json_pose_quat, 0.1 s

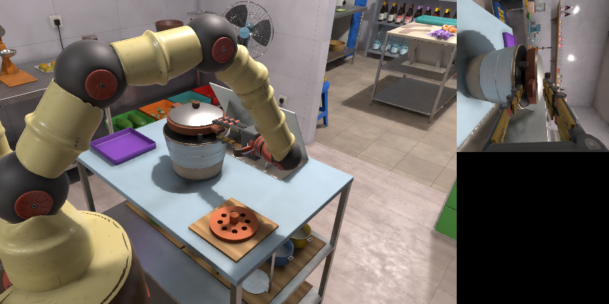R 569 343 1028, -26 96 -11, -2 11 99, 48. Base. Camera 126 -585 1569, 39 76 -52, 90 -44 1
{"arm": {"position": [0.569, 0.343, 1.028], "rotation": [0.091, 0.097, -0.739, -0.661], "gripper": 0.048}, "base": [0.000, 0.000, 0.000]}

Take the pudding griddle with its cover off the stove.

{"arm": {"position": [0.563, 0.364, 1.028], "rotation": [0.091, 0.096, -0.739, -0.661]}}
